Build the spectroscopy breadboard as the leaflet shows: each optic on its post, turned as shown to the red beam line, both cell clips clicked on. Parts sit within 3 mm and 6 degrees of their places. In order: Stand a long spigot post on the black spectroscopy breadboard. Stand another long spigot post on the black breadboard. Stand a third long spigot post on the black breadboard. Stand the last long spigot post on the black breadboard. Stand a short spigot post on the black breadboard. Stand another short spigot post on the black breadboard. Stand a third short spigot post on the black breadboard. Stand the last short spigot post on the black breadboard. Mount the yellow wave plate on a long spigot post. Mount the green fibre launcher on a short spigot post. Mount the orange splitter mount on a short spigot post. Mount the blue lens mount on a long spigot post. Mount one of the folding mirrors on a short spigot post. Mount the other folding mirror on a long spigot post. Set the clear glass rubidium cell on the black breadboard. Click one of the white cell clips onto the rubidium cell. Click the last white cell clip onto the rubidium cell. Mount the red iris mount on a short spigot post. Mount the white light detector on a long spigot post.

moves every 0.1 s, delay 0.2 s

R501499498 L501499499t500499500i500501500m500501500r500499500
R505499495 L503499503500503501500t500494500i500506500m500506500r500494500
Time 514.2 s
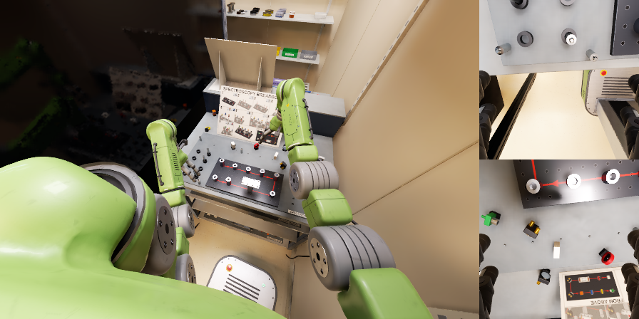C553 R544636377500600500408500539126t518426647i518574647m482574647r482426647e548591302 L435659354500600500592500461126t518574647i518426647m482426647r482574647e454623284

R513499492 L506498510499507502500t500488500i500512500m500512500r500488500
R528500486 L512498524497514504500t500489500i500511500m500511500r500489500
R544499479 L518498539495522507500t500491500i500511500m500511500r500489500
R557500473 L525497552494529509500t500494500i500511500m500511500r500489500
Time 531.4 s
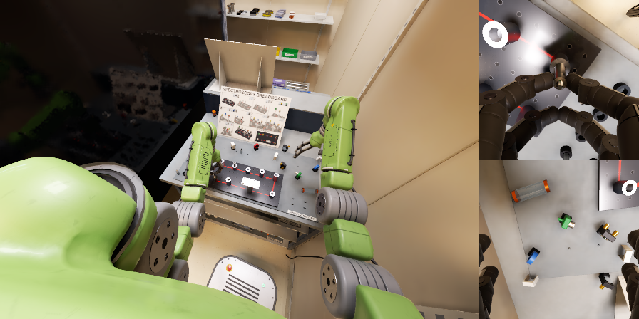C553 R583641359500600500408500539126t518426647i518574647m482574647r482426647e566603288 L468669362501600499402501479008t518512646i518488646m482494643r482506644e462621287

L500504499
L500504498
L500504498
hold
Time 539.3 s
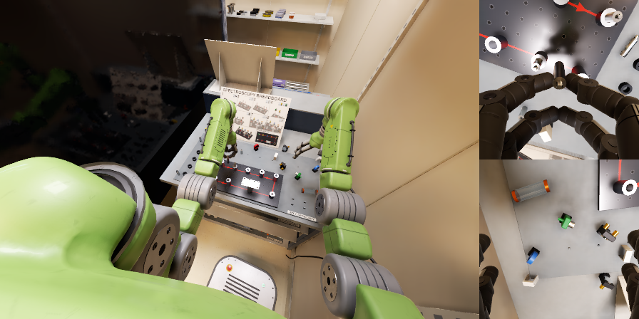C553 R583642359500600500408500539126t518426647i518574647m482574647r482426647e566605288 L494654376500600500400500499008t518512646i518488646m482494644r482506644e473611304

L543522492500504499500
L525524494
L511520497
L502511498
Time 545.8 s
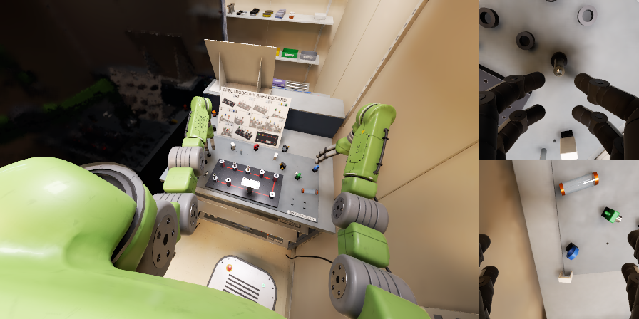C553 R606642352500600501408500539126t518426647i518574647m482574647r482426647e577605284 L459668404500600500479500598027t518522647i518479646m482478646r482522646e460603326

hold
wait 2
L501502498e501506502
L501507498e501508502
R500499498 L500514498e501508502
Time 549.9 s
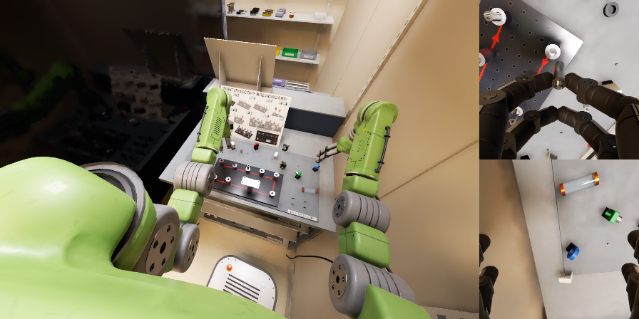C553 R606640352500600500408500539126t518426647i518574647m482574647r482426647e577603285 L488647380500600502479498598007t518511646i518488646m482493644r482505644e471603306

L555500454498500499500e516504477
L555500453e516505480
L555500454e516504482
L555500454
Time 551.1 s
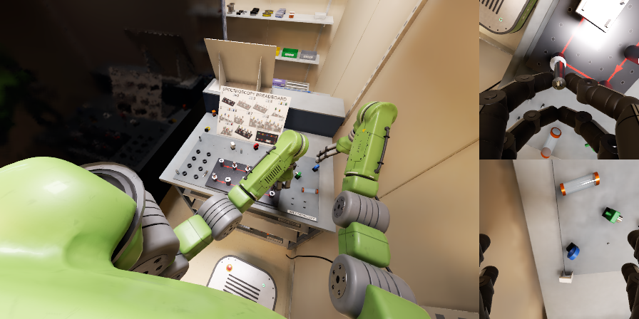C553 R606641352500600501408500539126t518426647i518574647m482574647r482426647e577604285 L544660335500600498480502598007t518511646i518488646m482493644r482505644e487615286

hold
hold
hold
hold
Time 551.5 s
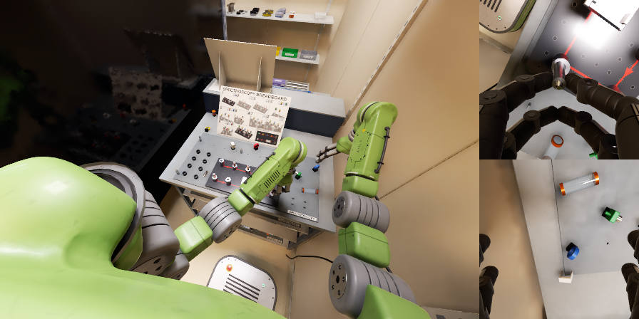C553 R606641352500600501408500539126t518426647i518574647m482574647r482426647e577604285 L544663335500600499479501598007t518511646i518488646m482493644r482505644e487617285

hold
L498499500
L498499501
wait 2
Li501517493
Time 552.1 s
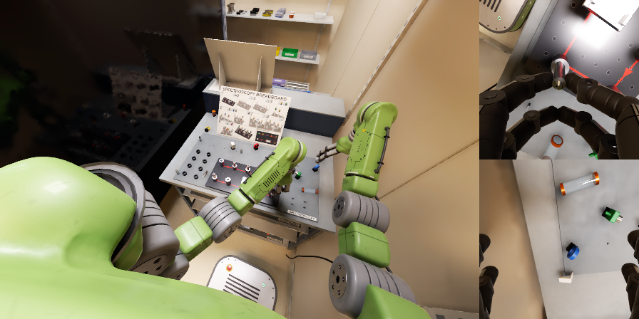C553 R606641352500600501408500539126t518426647i518574647m482574647r482426647e577604285 L544663335501600499480501598007t518511646i518488646m482493644r482505644e487617286

Li501517493
L500500499i501517493
L502501499i501517492
L503503500i501517492
L501504500i501517492
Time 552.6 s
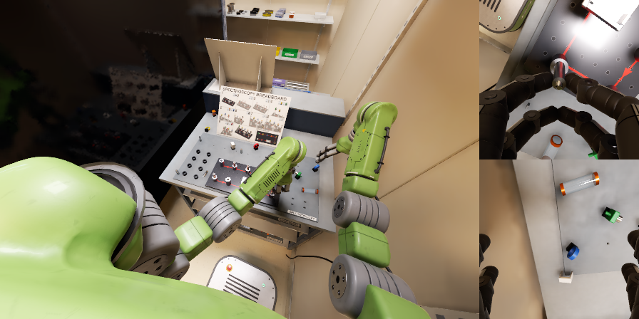C553 R606641352500600501408500539126t518426647i518574647m482574647r482426647e577604285 L544664335500600499479501598007t518511646i518488646m482493644r482505644e487617286

L500504499i501517493
L499504499i501517493
L499504499i501517492
L499504499i502517492
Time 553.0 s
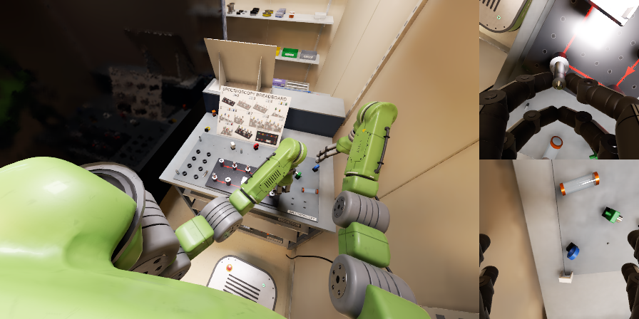C553 R606641352500600501408500539126t518426647i518574647m482574647r482426647e577604285 L545665335500600499480501598007t518511646i518488646m482493644r482505644e487618286

L499505499i502517492
L499505499i502517492
L499504499i502517492
L499504499i502517492
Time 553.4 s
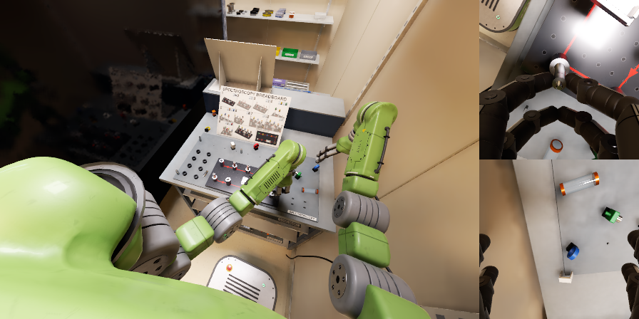C553 R606641352500600501408500539126t518426647i518574647m482574647r482426647e577604285 L545668335500600499480501598007t518511646i518488646m482493644r482505644e487619286

L499505499i502517492
L499505499i502517492
L499503500i502517492
L499501500i502517492
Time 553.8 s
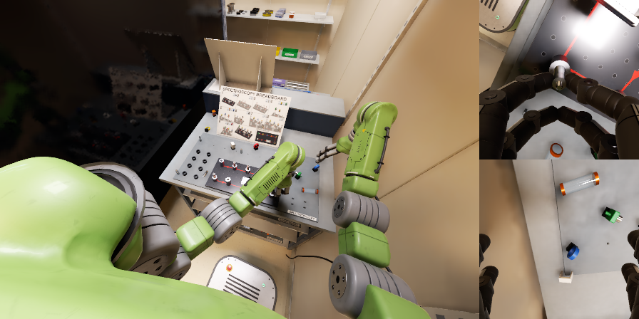C553 R606641352500600501408500539126t518426647i518574647m482574647r482426647e577604285 L545670335500600499479501598007t518511646i518488646m482493644r482505644e487621286

L499500499i502517492
Li502517492
Li502517492
Lt500493497i501511495m500506497r500494497
Lt500498499i500503499m500501499r500499499
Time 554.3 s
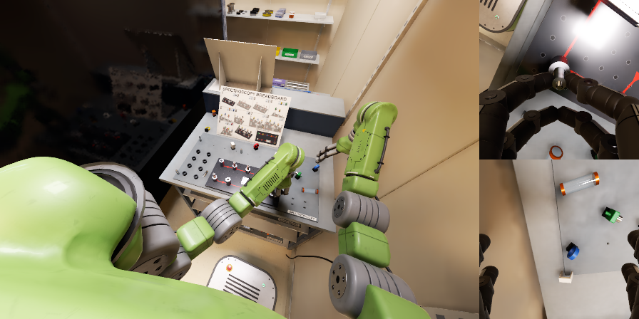C553 R606641352500600501408500539126t518426647i518574647m482574647r482426647e577604285 L545671335501600499480501598008t518512646i518488646m482493644r482505644e487621286

Lt500501500i500499500m500499500r500501500
Lt500501500i500499500m500499500r500501500
Lt500502500i500498500m500498500r500502500
Lt500502500i500498500m500498500r500503500
Lt500507500i500494500m500492501r500509501
Lt500507500i500493500m500490502r500512502
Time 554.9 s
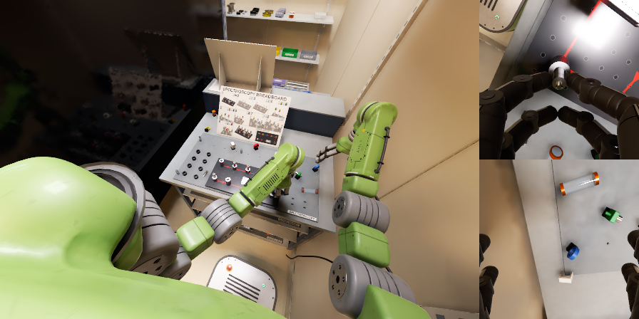C553 R606641352500600501408500539126t518426647i518574647m482574647r482426647e577604285 L545671335501600499480501598013t518514647i518485647m482491644r482507644e487621286

Lm500491502r500511502
Lm500494502
Lt500501500m500496501r500504501
hold
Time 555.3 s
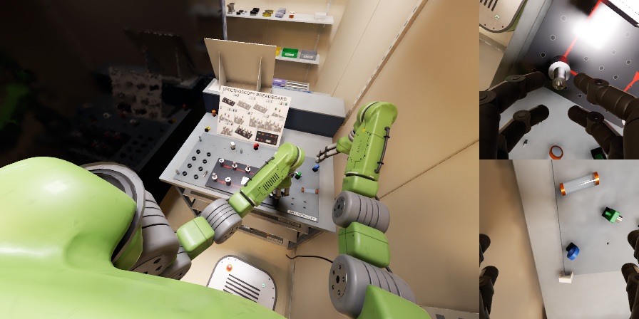C553 R606641352500600501408500539126t518426647i518574647m482574647r482426647e577604285 L545671336501600499480501598027t518521647i518479647m482481646r482519646e487621286

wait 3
Lr500501500
L499496499
L499487499
L497477500500499500500
L490470502500496500500
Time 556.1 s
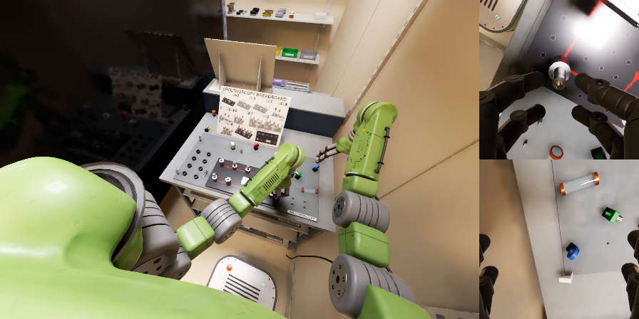C553 R606641352500600501408500539126t518426647i518574647m482574647r482426647e577604285 L545670335501600499480501598027t518522647i518478647m482478647r482522646e487620286

L478471505500492500500
L461482509499486501500
L447492513499480501500
L437498515500475501500
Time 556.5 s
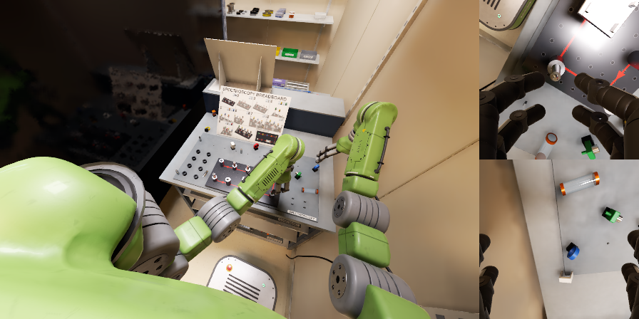C553 R606641352500600501408499539126t518426647i518574647m482574647r482426647e577604285 L539659337501600499472501596027t518522647i518478647m482478647r482522646e483616285

L432500516500473501500
Re500501501 L430500516500473501500e475499492
L431500516500473501500
L430500516500473502500
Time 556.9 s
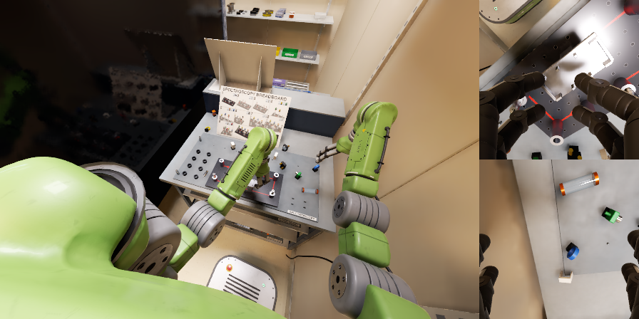C553 R606641352500600501408500539126t518426647i518574647m482574647r482426647e577604285 L513658344502600499440502580027t518522647i518478647m482478647r482522646e471617281

L430501515500472502500
L430500515500472502500
L429501515500473501500
L430504514500473501500
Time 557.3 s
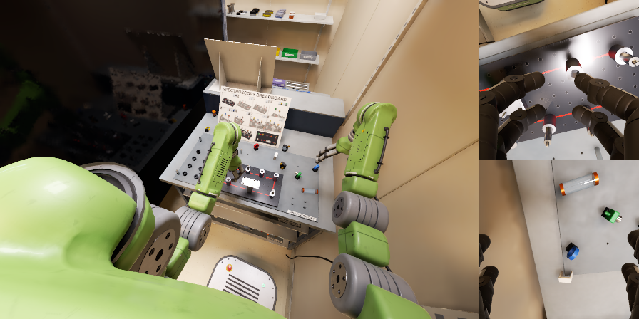C553 R606641352500600501408499539126t518426647i518574647m482574647r482426647e577605285 L485658351501600500414501551028t518522647i518478647m482478647r482522646e464618280

L434511512500475502500
L445523510500479502500
L460531507500484501500
L477529503501491501500
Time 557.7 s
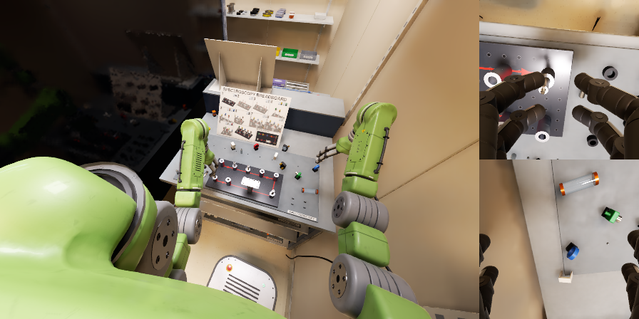C553 R606641352500600501408500539126t518426647i518574647m482574647r482426647e578605285 L457661357501600499401501517028t518522647i518478647m482478647r482522646e459621283

L490520501501496501500
L497509499
hold
hold
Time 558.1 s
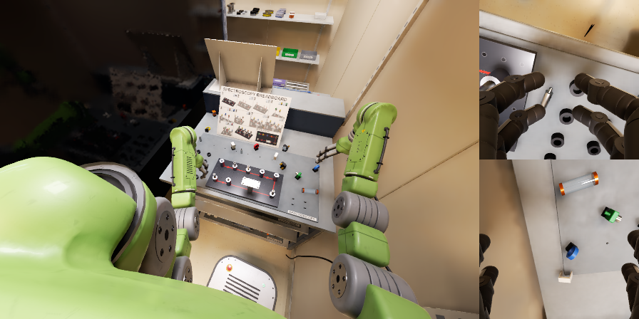C553 R606641352500600501408500539126t518426647i518574647m482574647r482426647e578605285 L449672358501600499400501505028t518522647i518478647m482478647r482522646e458626284

L500500499
L501500500501501500500t500497500i500503500m500503500r500497500
L503499504503506499500t500497499i500505499m500505499r500496499
L505499509505512498500t500499500i500501500m500501500r500500501
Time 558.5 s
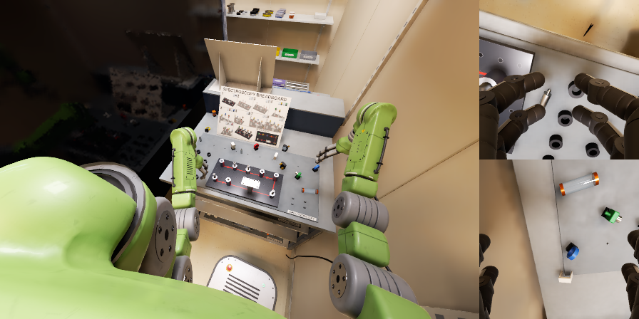C553 R606641352500600501408500539126t518426647i518574647m482574647r482426647e577605285 L449672359500600500400500505027t518522647i518478647m482478647r482522646e457627284

L508498516509521498500t500499500i500502500m500502500r500498500
L509500519511525497500t500495499i500507498m500507498r500493498
L508506516510522498500t500500501i500499500m500499500r500499500
L506513510507515499500t500501500i500498500m500498500
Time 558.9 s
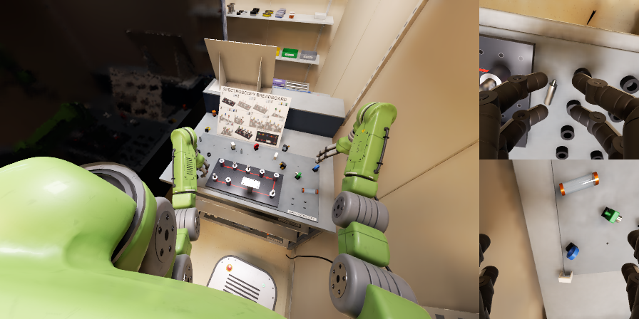C553 R606641352500600501408500539126t518426647i518574647m482574647r482426647e578605285 L451672364504600508404501527021t518519646i518482646m482482646r482519647e458628284

L503516504504507499500r500503501
L501514501m500499501
L500508499501500500500
hold
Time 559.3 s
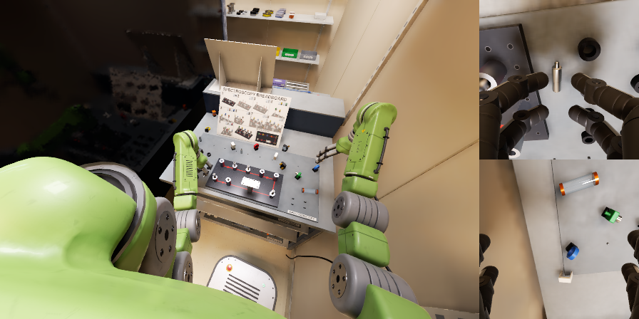C553 R606641352500600501408500539126t518426647i518574647m482574647r482426647e577605285 L453677368508599515410501544022t518519646i518481646m482481646r482519646e458631283

hold
hold
hold
hold
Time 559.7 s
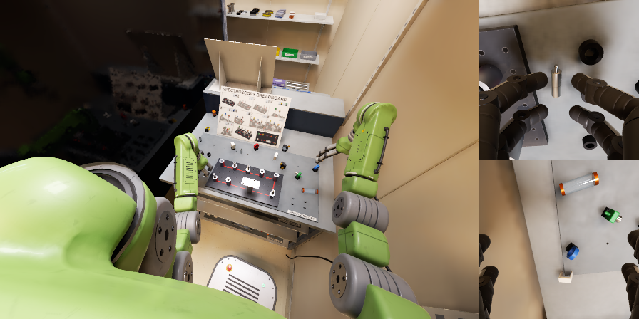C553 R606641352500600501408500539126t518426647i518574647m482574647r482426647e578605285 L453679368508598516410500544022t518519646i518481646m482481647r482519646e458632283

hold
L501499498
hold
L500499499
hold
L500497499
L500492499
L501487501
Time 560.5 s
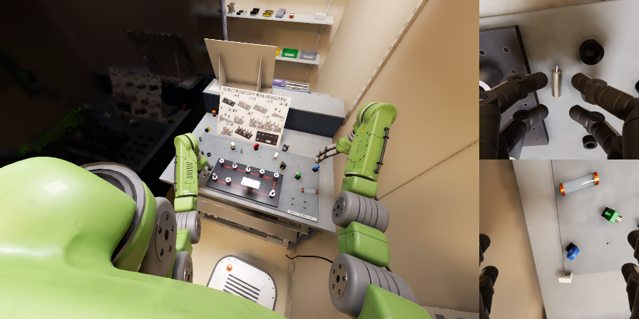C553 R606641352500600501408500539126t518426647i518574647m482574647r482426647e578604285 L454678368508598516410500544022t518519646i518481646m482481647r482519646e458631283

L503489506
L505494510
L505501509
L504508507
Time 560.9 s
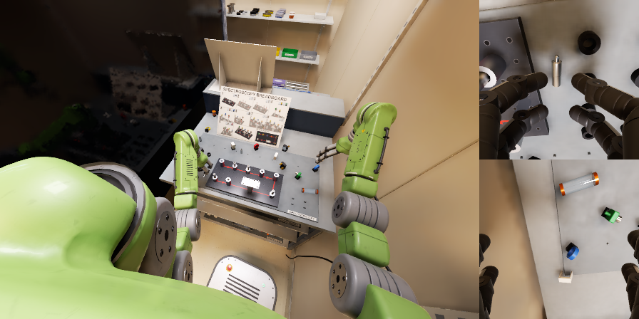C553 R606641352500600501408500539126t518426647i518574647m482574647r482426647e578605285 L455675371508598516410500544022t518519646i518481646m482481647r482519646e458630286

L502517503
L500520500
L500518498
L500511498
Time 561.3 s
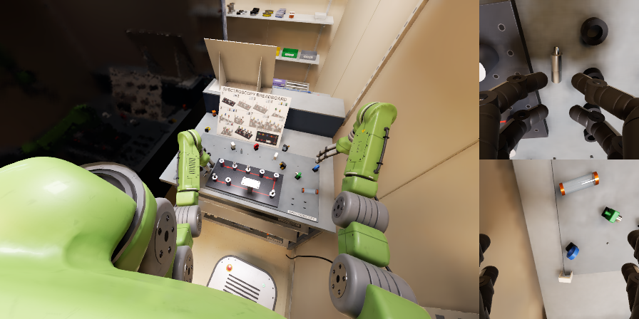C553 R606641352500600501408500539126t518426647i518574647m482574647r482426647e577605284 L456681373508599515410500544022t518519646i518481646m482481647r482519646e458631287

L500504499
hold
hold
L500501499
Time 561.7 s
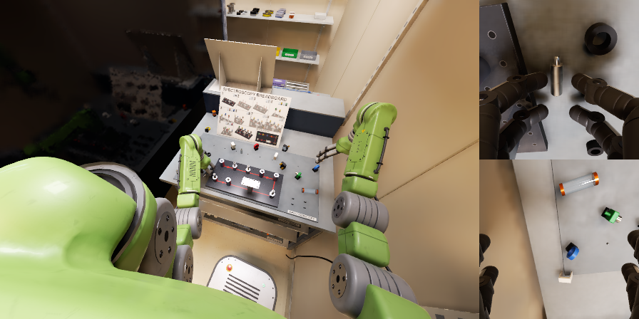C553 R606641352500600501408500539126t518426647i518574647m482574647r482426647e577605285 L456684373508598515410500544022t518519646i518481646m482481647r482519646e458633286

L500502498
L500502498
L500502499
L500502499i500500501
hold
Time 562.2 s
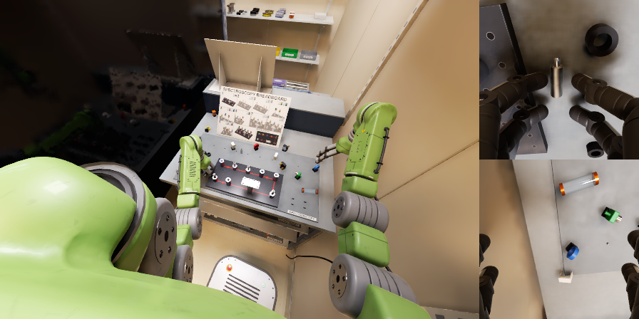C553 R606641352500600501408500539126t518426647i518574647m482574647r482426647e577605285 L456685372508598516410500544021t518519646i518482646m482481647r482519646e458633286

Lt500500501
Li500499501
Lt500498500i500502501m500503500r500498500
Lt500495500i500504500m500506500r500495500
Li500505500
Lt500495500i500505500m500506500r500495500
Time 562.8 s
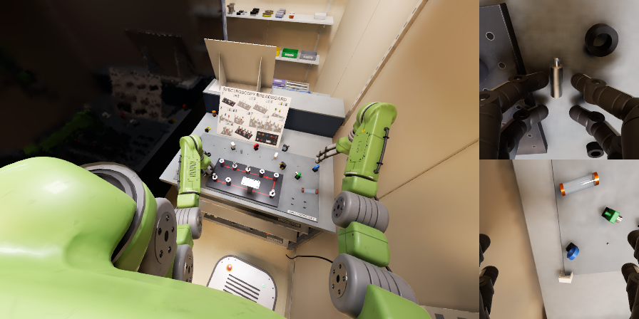C553 R606641352500600501408500539126t518426647i518574647m482574647r482426647e577605285 L456685373508598515410500544020t518518647i518482647m482483647r482518646e458633287

Lt500496500i500505500r500495500
Lt500497500i500506500
Lt500497499i500506498m500505498r500496499
Lt500494497i500511496m500510496r500492496
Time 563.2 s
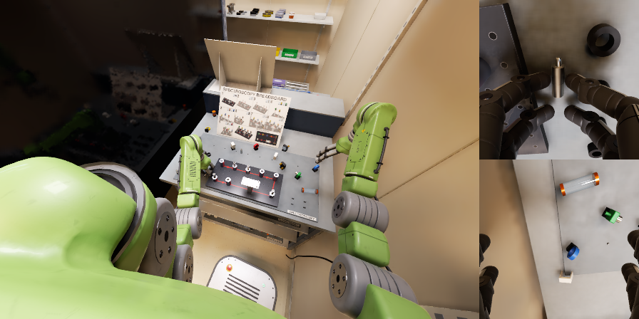C552 R606641352500600501408500539126t518426647i518574647m482574647r482426647e577605285 L456685373508599515410500544012t518512647i518484647m482489647r482512647e458633287

Lt500493497i500513495m500511496r500491496
Li500511496
hold
hold
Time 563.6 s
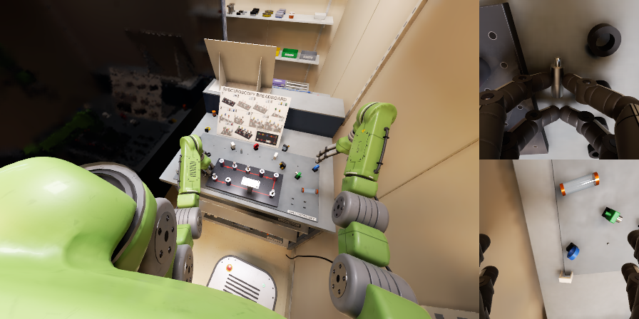C553 R606641352500600501408500539126t518426647i518574647m482574647r482426647e577604285 L456685373508599515410500544007t518509646i518486646m482495645r482507645e458633287

L499500499
L499499499
L499496499
L499494499t500496498i500509497m500504498r500496498
L499492499t500498500i500505499m500501500r500499500
L500492499
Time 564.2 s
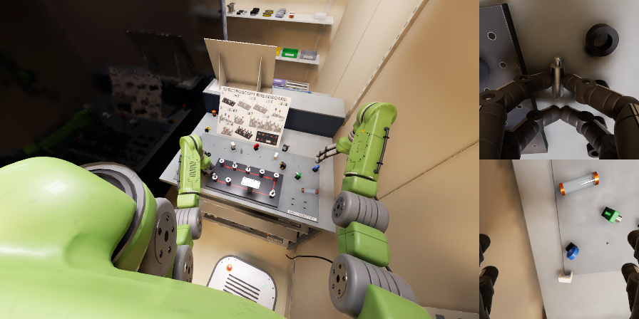C553 R606641352500600501408500539126t518426647i518574647m482574647r482426647e578604285 L456684372508598516410500544007t518510646i518487646m482495645r482508645e458633286

L500492499t500497499
L501492499m500501499
hold
Li500504499
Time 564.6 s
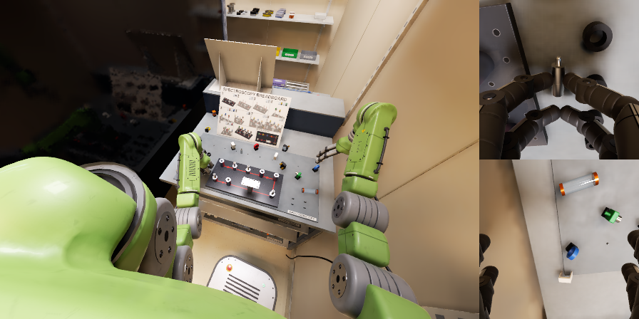C553 R606641352500600501408500539126t518426647i518574647m482574647r482426647e577604285 L456681372508598516410500544007t518510647i518487647m482495646r482508645e458632287

L499499499t500498499i500503499m500500499r500499500
Lm500499500
L500498499t500497498i500505498m500502499r500498499
L500495499
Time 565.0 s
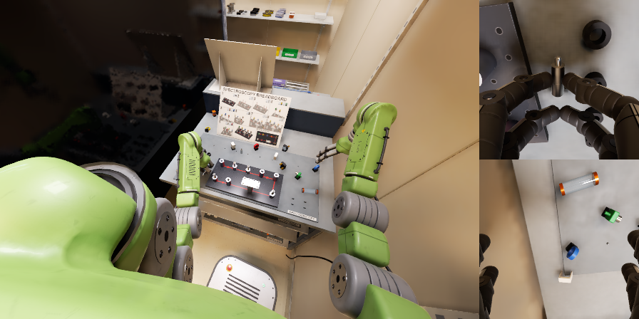C553 R606641352500600501408500539126t518426647i518574647m482574647r482426647e578604285 L456680372508598516410500544008t518510646i518486647m482494645r482508646e458632287

L500491499
L500484499
L501479500
L504481505
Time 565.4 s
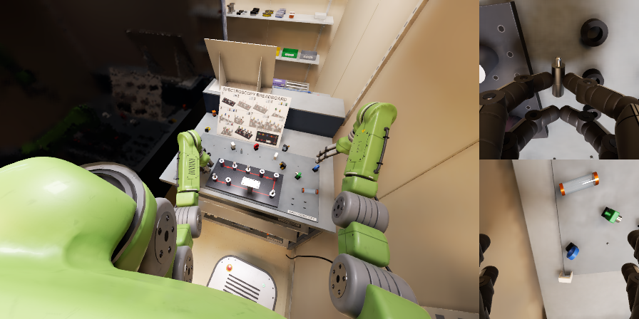C553 R606641352500600501408500539126t518426647i518574647m482574647r482426647e577604285 L456677372508598516410500544007t518510646i518487647m482494645r482508645e458631287

L506487511
L510493520500502500500
L513498526
L514499529500502500500
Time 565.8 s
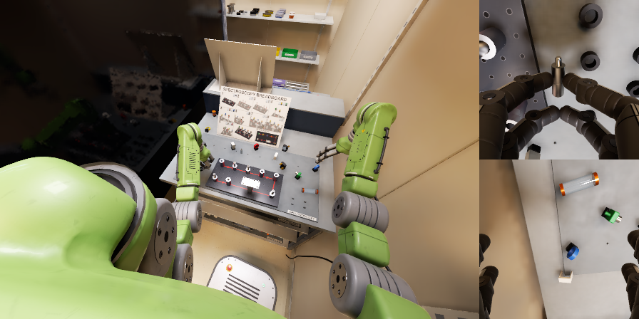C553 R606641352500600501408500539126t518426647i518574647m482574647r482426647e578605285 L458671378508598516411500545007t518510646i518487647m482494645r482508645e458628293

L514499530500503500500t500496499i500506498m500503499r500497499
L515498530t500495499i500507498m500504499r500496499
L515499529501502500500t500494498i500508497m500505498r500495498
L515500529501502500500i500509497m500506498r500494498
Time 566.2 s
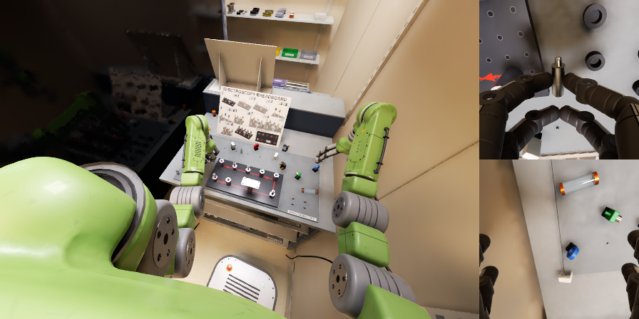C553 R606641352500600501408500539126t518426647i518574647m482574647r482426647e577605284 L464671390508599514412500548007t518510646i518487647m482494645r482508645e460624305

L514503528501503500500t500493497i500510496m500507497r500494497
L512513524
L510523518i500510496r500493497
L506525510
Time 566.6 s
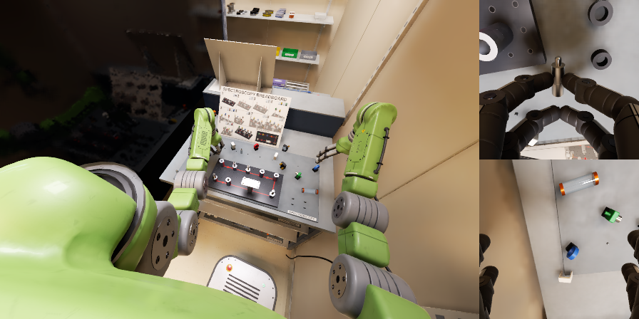C553 R606641352500600501408500539126t518426647i518574647m482574647r482426647e577605284 L470674402508599514414500551006t518509646i518487647m482495645r482507645e462619316

L502520504
L500511499501501500500
hold
L500499498t500494498i500509497m500505498r500495498
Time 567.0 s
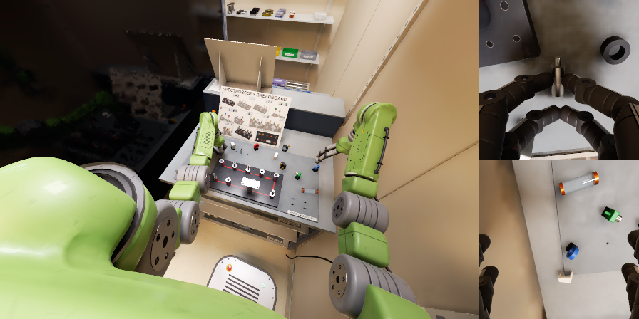C553 R606641352500600501408500539126t518426647i518574647m482574647r482426647e577605284 L471683405508599514414500551006t518509646i518487647m482495645r482507645e463619318

Lt500497499i500506498m500502499r500498499
Li500505499
L500500499i500505498
L500501499
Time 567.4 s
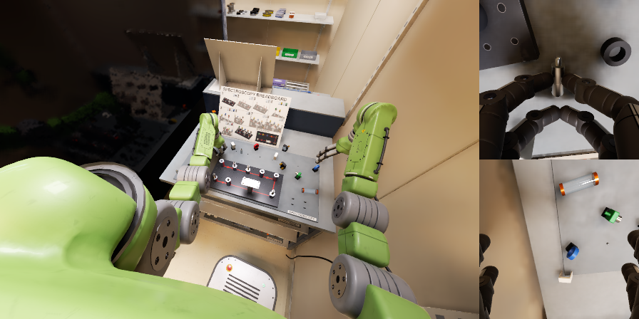C553 R606641352500600501408500539126t518426647i518574647m482574647r482426647e577605284 L471683405508599514414500552007t518510646i518487647m482495645r482508645e463619319

L500502498i500504498r500497499
L500503498t500499500i500503499m500503499r500496499
L500504498i500502500r500497500
L500504498r500497499
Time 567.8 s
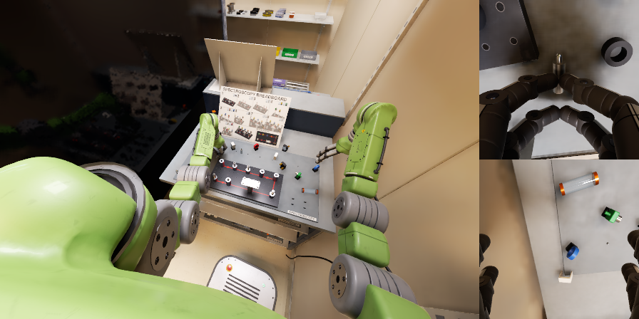C553 R606641352500600501408500539126t518426647i518574647m482574647r482426647e577605284 L471683405509599514414500552000t518507645i518491645m482495645r482508645e462619319

L500499499t500499499i500503499m500504498r500496498
Lt500498499i500504498m500505498r500495497
Lr500495498
hold
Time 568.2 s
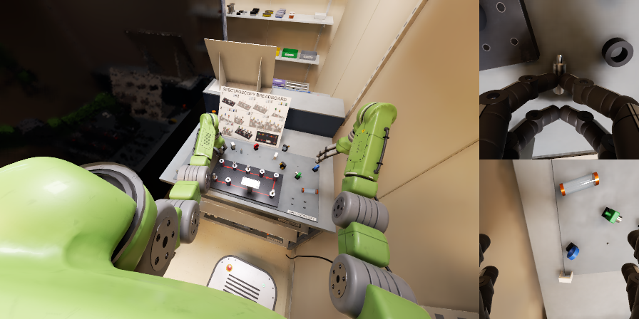C553 R606641352500600501408500539126t518426647i518574647m482574647r482426647e577605285 L472683405508599514414500552000t518506645i518492645m482495645r482507645e463619319

Li500504499
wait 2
L500500498t500499500i500502499m500502499r500498499
Lt500501500i500499500m500499500r500501500
hold
Lt500502500i500498500m500498500r500502500
Lt500503500i500497500m500498500r500502500
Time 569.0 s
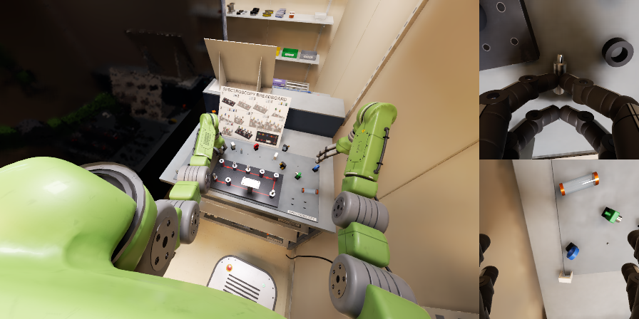C553 R606641352500600501408500539126t518426647i518574647m482574647r482426647e577605284 L472683405508599514414500552000t518507645i518491645m482494645r482509646e463619319

Lt500504500i500496500m500496500r500503500
Lt500512501i500489501m500489501r500510501
Lt500520501i500484501m500483501r500515501
Lt500517501i500485501m500484501r500515501
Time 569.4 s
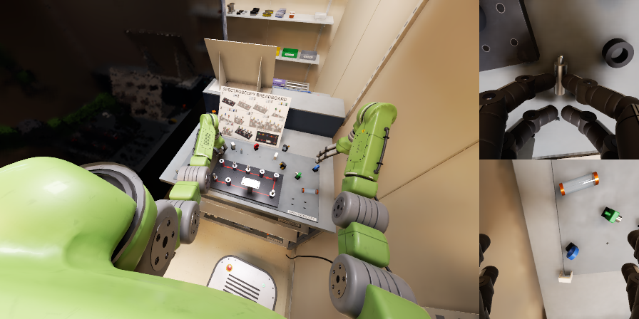C553 R606641352500600501408500539126t518426647i518574647m482574647r482426647e577605284 L472684405508599514414500552010t518513645i518486645m482489646r482513646e463619319

Lt500509501i500491501
Lt500501500m500494500
Lt500499500r500502500
hold
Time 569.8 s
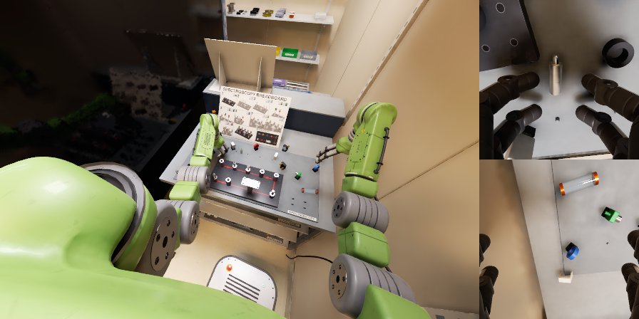C553 R606641352500600501408500539126t518426647i518574647m482574647r482426647e577605284 L472684405508599514414500552040t518529646i518472647m482473647r482527647e463619318

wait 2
L500498499
L500494498499499501500
L500487498496499502500
L501487498492499504500
